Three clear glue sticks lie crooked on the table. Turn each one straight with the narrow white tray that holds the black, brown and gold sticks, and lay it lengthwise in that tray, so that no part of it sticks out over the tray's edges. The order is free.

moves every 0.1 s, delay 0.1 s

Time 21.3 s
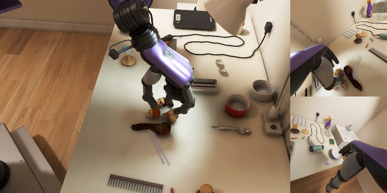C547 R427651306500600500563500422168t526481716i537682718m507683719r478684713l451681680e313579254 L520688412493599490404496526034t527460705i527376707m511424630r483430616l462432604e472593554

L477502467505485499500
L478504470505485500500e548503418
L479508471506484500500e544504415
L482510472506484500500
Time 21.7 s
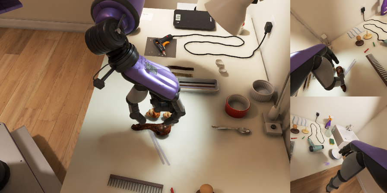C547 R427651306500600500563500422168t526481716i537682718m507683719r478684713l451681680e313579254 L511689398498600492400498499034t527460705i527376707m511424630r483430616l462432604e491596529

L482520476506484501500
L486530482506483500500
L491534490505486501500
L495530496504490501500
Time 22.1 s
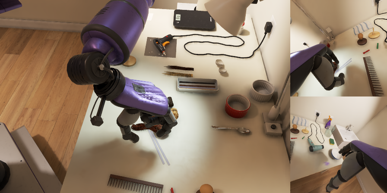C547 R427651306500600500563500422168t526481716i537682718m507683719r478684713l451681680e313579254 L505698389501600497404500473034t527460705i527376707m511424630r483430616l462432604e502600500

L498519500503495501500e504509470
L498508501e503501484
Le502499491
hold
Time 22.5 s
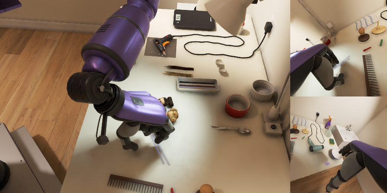C547 R427651306500600500563500422168t526481716i537682718m507683719r478684713l451681680e313579254 L505705388500600500406500466034t527460705i527376707m511424630r483430616l462432604e504603490

hold
hold
L500505500
L500511500
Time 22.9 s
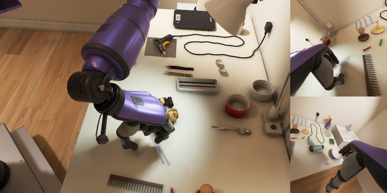C547 R427651306500600500563500422168t526481716i537682718m507683719r478684713l451681680e313579254 L505705388500600500406500466034t527460705i527376707m511424630r483430616l462432604e504603490

L500512501
L500508501
L498503500
L496503500
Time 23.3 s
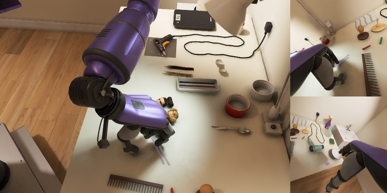C547 R427651306500600500563500422168t526481716i537682718m507683719r478684713l451681680e313579254 L505709388501600500406501466033t527460705i527377706m511424630r483430616l462432604e504604489

L493503499i499498501
L489503498
L486502497i499497501
L486501496
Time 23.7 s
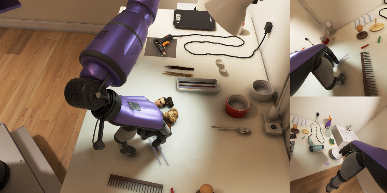C547 R427651306500600500563500422168t526481716i537682718m507683719r478684713l451681680e313579254 L502710387501600500406501466033t526460705i527376707m511424630r483430616l462432604e504605487

L487501496
L489501497i500501500
L492501498i500502500
L495501499
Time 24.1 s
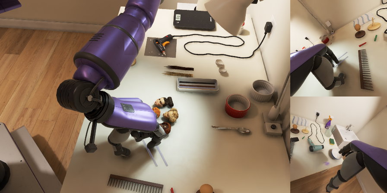C547 R427651306500600500563500422168t526481716i537682718m507683719r478684713l451681680e313579254 L497710385501600500406501466033t526459705i526374707m511424630r483430616l462432604e505607483

L496501500
Lt500502501i500502500
L498501501t500503501
hold
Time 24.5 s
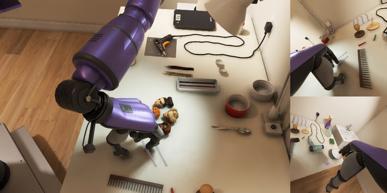C547 R427651306500600500563500422168t526481716i537682718m507683719r478684713l451681680e313579254 L497710385501600500406501466033t527459705i527375707m511424630r483430616l462432604e505607482

hold
Li500501499
Lt500501499i500501500
L499499501t502494493i500499500
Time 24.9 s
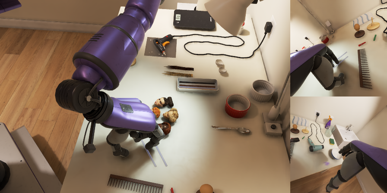C547 R427651306500600500563500422168t526481716i537682718m507683719r478684713l451681680e313579254 L497710385500600500406500466033t527460705i527377706m511424630r483430616l462432604e505607483

L499497501t503488491i500499501
L502496500500498500500
L506497499500496500500t501493496
L509498498500495500500
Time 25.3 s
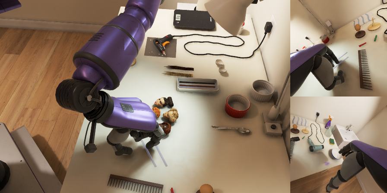C547 R427651306500600500563500422168t526481716i537682718m507683719r478684713l451681680e313579254 L497709385500600500407500464023t529449696i527375707m511424630r483430616l462432604e505607483

L510499498500494500500t500500501
L509499499500494500500t498508506i500503499m500500499r500500499l501500499e501500485
L509499499500495500500t498510505i500501498m500499500r500500501l501500500
L509498498500495500500t500498498i502509491r500500501
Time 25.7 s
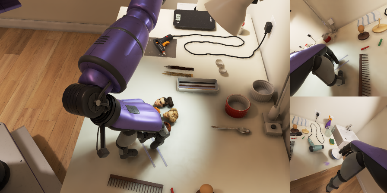C547 R427651306500600500563500422168t526481716i537682718m507683719r478684713l451681680e313579254 L502709384500600500410500456026t528452699i527377707m511424630r483430615l463432604e505607481

L509498498500494499500t502490495i503510491r500500501
L509499497500495499500i502510494
L508499498500495500500t500496499i501508499
L506498499i501510500
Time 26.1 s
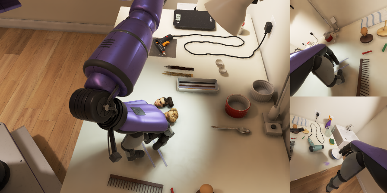C547 R427651306500600500563500422168t526481716i537682718m507683719r478684713l451681680e313579254 L506709383500600501414500449014t530445695i530387698m511424630r483430616l463432604e505607478

L503498500499499499500i501506500
L500502501i500505500
L499507501500500499500t500494500
L499509500t501496499i500502499m500500499r500500499l500500499
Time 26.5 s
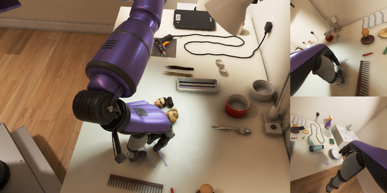C547 R427651306500600500563500422168t526481716i537682718m507683719r478684713l451681680e313579254 L507710383500600500415500447009t529444696i530395699m511424630r483430616l463432604e505607478

L499507500t500500499i500502499m499500500l500500501
L499504501t500501499l500500501
Lt500499500i500503499m500500499r500500498l500500499
Lt501496499i502505498m500500494r500500495l501499495
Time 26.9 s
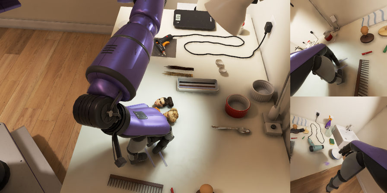C547 R427651306500600500563500422168t526481716i537682718m507683719r478684713l451681680e313579254 L507713382500600500415500447007t529443695i531396698m511424629r483430615l463432605e505608477

Lm499501494r500500495l502499495
Lt501496499i502505499m499500494r500500495l502499496
Lt500496499m499500494r500499495l501499496
Lt499497501i499501502m500499507r500500505l500501505
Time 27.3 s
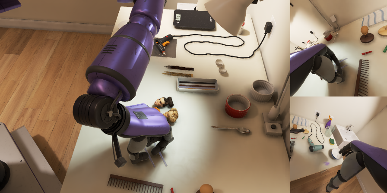C547 R427651306500600500563500422168t526481716i537682718m507683719r478684713l451681680e313579254 L507713382500600500415500447000t530438694i533403696m510424621r483430609l464430598e505609477

Lt499498502i499502502m500500509
Lt500497502m501500509l500501506
Lt500496500i500504500m500499503
Lt500495500i501505500
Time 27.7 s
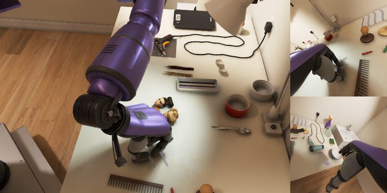C547 R427651306500600500563500422168t526481716i537682718m507683719r478684713l451681680e313579254 L507713382500600500415500447000t530435696i532403698m511424629r483430615l463432604e505608477

Lt500495500
hold
Lt500500499i500501499
Lt500498498i499503498m500500498r500500498l500500498
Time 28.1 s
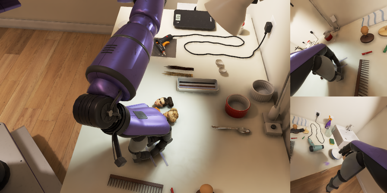C547 R427651306500600500563500422168t526481716i537682718m507683719r478684713l451681680e313579254 L507713382500600500415500447000t530431696i533406699m510424630r483430615l463432604e505608477

Lt501496498i500505497m501501494r500500495l501500495
Lt501495498i500506497r500500495l501499495
Lm500500494r500500495l502499496
L500497500m500500494r500499495l501499496
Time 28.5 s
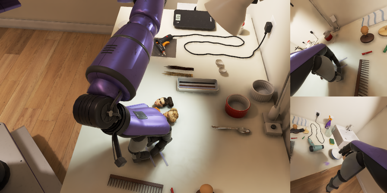C547 R427651306500600500563500422168t526481716i537682718m507683719r478684713l451681680e313579254 L507713382500600500415500447000t529432696i532407698m511424625r483430610l463431600e505609477

L501492498t501494497m500500494r500499495l501499496
L501487497m500500495r499499495l500499496e501496488
L501482497m500500495r499499495l500499496e501494489
L501475498500502500500m500500495r499499495l500499496e501493493
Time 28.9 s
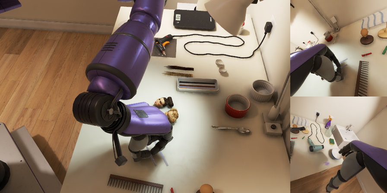C547 R427651306500600500563500422168t526481716i537682718m507683719r478684713l451681680e313579254 L508709381500600500415500447000t529432695i532407698m512424618r483429605l463430595e505607477

L501463500499503500500m500500495r500499495l500499496e501487499
L502456506499506500500m500499495r500498497l500499497e501483510
L508455516498512501500e498480533
L513463527498517502500m500498497r499497498l500499499e493483551
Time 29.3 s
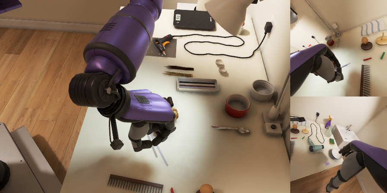C547 R427651306500600500563501422168t526481716i537682718m507683719r478684713l451681680e313579254 L510691383500600499410500457000t529431695i532407698m512423611r483428599l462428590e505598486

L516478533497518502500e488487561
L516491535496518502500e483491565
L516498536496518502500
L517498536496518501500
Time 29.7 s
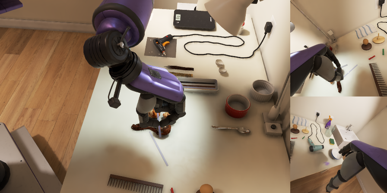C547 R427651306500600500563500422168t526481716i537682718m507683719r478684713l451681680e313579254 L515685395496600496402496481000t529431695i532407698m512421609r482426598l461427589e500594509

L517498536495517501500
L517499537495517501500
L518500539495518502500
L519500540494519502500
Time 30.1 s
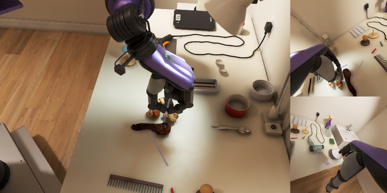C547 R427651306500600500563500423168t526481716i537682718m507683719r478684713l451681680e313580254 L522685410491599494401492509000t529431695i532407698m512421609r482426598l461427589e485595539

L519498541494519501500
L519498542494520501500e464494537
L519499540494519501500e471488528
L519499537494516500500e480484517
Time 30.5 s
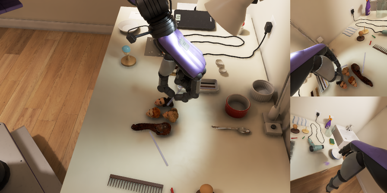C547 R427651306500600500563500422168t526481716i537682718m507683719r478684713l451681680e313579254 L531685428484598492411489545000t529431695i532407698m512421609r482426598l461427589e463592564

L517499535495514500500e488483510
L516499534496514500500
L517497532495514500500
L515501532496514501500
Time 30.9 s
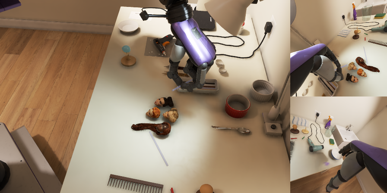C547 R427651306500600500563500422168t526481716i537682718m507683719r478684713l451681680e313579254 L538685441480598491425491566000t529431695i532407698m512421609r482426598l461427589e455587570

L517501531497514501500
L517500532497515502500
L517500533497516502500
L517501534498517502500
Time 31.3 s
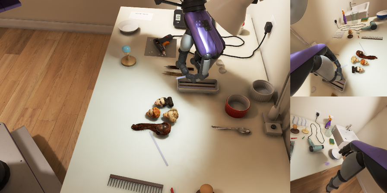C547 R427651306500600500563500422168t526481716i537682718m507683719r478684713l451681680e313579254 L544685452477597491441494581000t529431695i532407698m512421609r482426598l461427589e454589570

L517505532498519503500
L516510530498522504500e539512468
L512515522499523504500
L508518514501521504500
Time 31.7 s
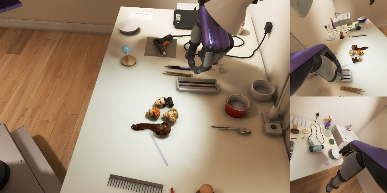C547 R427651306500600500563500422168t526481716i537682718m507683719r478684713l451681680e313579254 L550688466472596493470498595000t529431695i532407698m512421609r482426598l461427589e461593565

L504517506502517503500
L501515502503513503500
L500509501503507501500
L499504501503502500500
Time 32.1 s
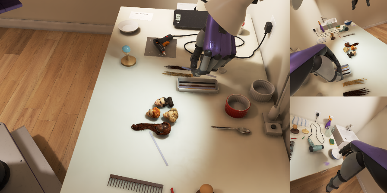C547 R427651306500600500563500422168t526481716i537682718m507683719r478684713l451681680e313579254 L552694468467594499493498600000t529431695i532407698m512421609r482426598l461427589e473594553

hold
hold
L500499501501500500500
hold
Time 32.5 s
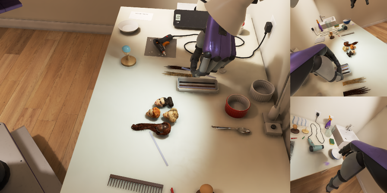C547 R427651306500600500563500422168t526481716i537682718m507683719r478684713l451681680e313579254 L552695469467594502494496600000t529431695i532407698m512421609r482426598l461427589e474594552

L499503500
L499511500501499500500
L500518500501498501500
L501521500
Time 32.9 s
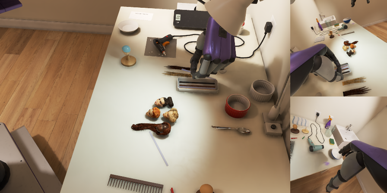C547 R427651306500600500563500422168t526481716i537682718m507683719r478684713l451681680e313579254 L552698468467594502493495600000t529431695i532407698m512421609r482426598l461427589e475595551

L500519500500498500500
L499515500
L498509502t501497499i501503499
L499503501500500499500t500499500i500501500l500500501
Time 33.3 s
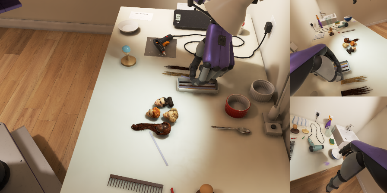C547 R427651306500600500563500422168t526481716i537682718m507683719r478684713l451681680e313579254 L552706468465594502491495599000t529431695i532408698m512421609r482426598l461427589e478595548

Lt500501500i500498500l500500501
Lt500503500i499497500l501500500
Lt500505500i499495500l501500500
Lt500506500i499492500m500502508r500501503l502503504
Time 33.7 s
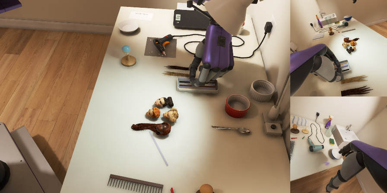C547 R427651306500600500563500422168t526481716i537682718m507683719r478684713l451681680e313579254 L552706468466594502491494599000t529434695i531405698m512421609r482426598l461427590e478595548

Lt500503500r500503511l500501506
Lm499501514l502504507
Lm499500510r501501505l501502509
Lm499499507r501500504l501502507
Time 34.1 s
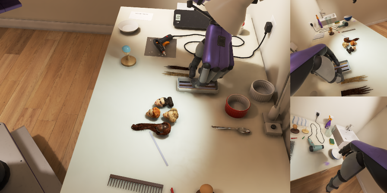C547 R427651306500600500563500422168t526481716i537682718m507683719r478684713l451681680e313579254 L552706468466594502491494599000t529437695i531398698m511424621r482429608l462430596e478595549

Lm500500504r500500504l501500506
Lm500500504
Lm500500504r499500504l501500502
L499499501m500500504
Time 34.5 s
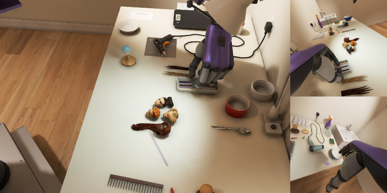C547 R427651306500600500563500422168t526481716i537682718m507683719r478684713l451681680e313579254 L552706468466594502491494599000t529437695i531397698m511424627r483429612l463431604e478595549

Lr500501503
L499495501500499500500t501502500i500499500
L499486501500498500500
L498474499500493499500
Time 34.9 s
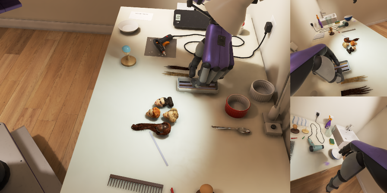C547 R427651306500600500563500422168t526481716i537682718m507683719r478684713l451681680e313579254 L552705468465594502490494599002t529438695i531397698m511424630r483430615l463431604e477595549

L495465494501485497500
L491464486501479496500e475498527
L486472477501477496500
L484482470501477496500
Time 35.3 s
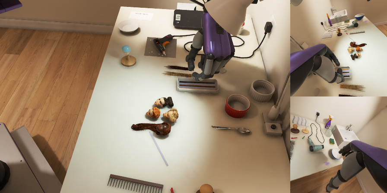C547 R427651306500600500563501422168t526481716i537682718m507683719r478684713l451681680e313579254 L550692464470595497466492594003t530439695i531396698m511424630r483430615l463431604e467593560

L483492467501479497500
L483496466500482497500
L483499467500484497500
L484499469500485498500
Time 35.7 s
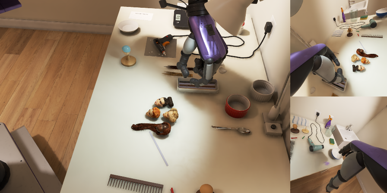C547 R427651306500600500563501422168t526481716i537682718m507683719r478684713l451681680e313579254 L544689449476597493438490578003t530439695i531396698m511424630r483430615l463431604e458589567

L485499470501485498500e512499491
L485500471501486498500
L485499470501486497500
L484500470502485498500
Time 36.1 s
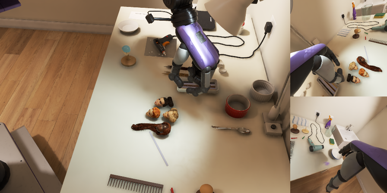C547 R427651306500600500563500422168t526481716i537682718m507683719r478684713l451681680e313579254 L538689435481598490419490558003t530439695i531396698m511424630r483430615l463431604e460587566

L484500469502485498500e529512475
L484501467503485498500e534516470
L484500464503483497500
L482501462504482498500
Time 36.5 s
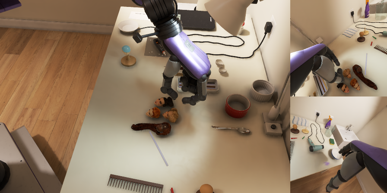C547 R427651306500600500563500422168t526481716i537682718m507683719r478684713l451681680e313579254 L533689422487598489408492537003t530439695i531396698m511424630r483430615l463431604e465590561

L482501461505482498500
L482501461505482499500
L482501462505482499500
L483502463506483499500
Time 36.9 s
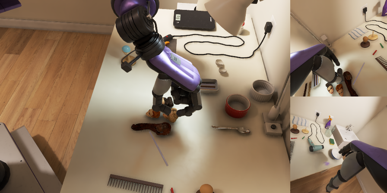C547 R427651306500600500563500422168t526481716i537682718m507683719r478684713l451681680e313579254 L526688404495599489400495503003t530439695i531396698m511424630r483430615l463431604e486595537

L483503464506484499500
L484506465506483500500e538513414
L485513468506482500500e532512411
L487520471506481500500e525514413
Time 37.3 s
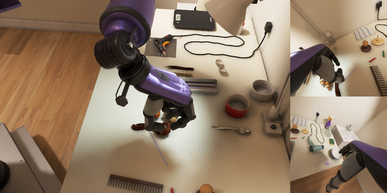C547 R427651306500600500563500422168t526481716i537682718m507683719r478684713l451681680e313579254 L520690391499600492402497478003t530439695i531396698m511424630r483430615l463431604e497599515

L489529479506482500500e517519424
L493534488505485500500e510520440
L496532496504489501500
L499523499502493501500
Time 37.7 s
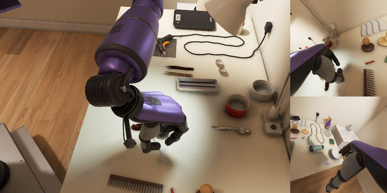C547 R427651306500600500563500422168t526481716i537682718m507683719r478684713l451681680e313579254 L517702384501600499412500453003t530439695i531396698m511424630r483430615l463431604e504605488

L499511501
L498503501
hold
hold
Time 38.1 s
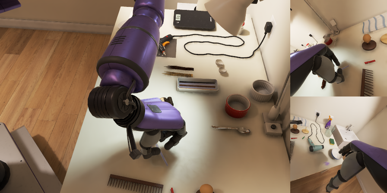C547 R427651306500600500563500422168t526481716i537682718m507683719r478684713l451681680e313579254 L517707383500600500414500450003t530439695i531396698m511424630r483430615l463431604e505608484

hold
L499500501
L499504501
L499510500
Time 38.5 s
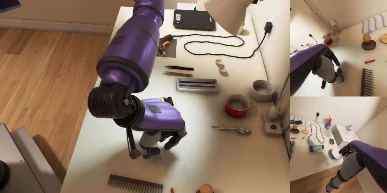C547 R427651306500600500563500422168t526481716i537682718m507683719r478684713l451681680e313580254 L517707384500600500414500450003t530439695i531396698m511424630r483430615l463431604e505608484

L499513500
L499512500
L499506500
L499501501
